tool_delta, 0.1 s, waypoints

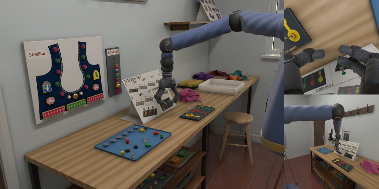R 141 475 1492, 1 100 0, -93 1 -36, 29, tips 0 -27 159, 15 25 160, -15 25 160. Camera 581, -1 26 96, 100 4 0

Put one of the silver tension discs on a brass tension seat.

R523597500500500524501t500500500i500500500m500500501
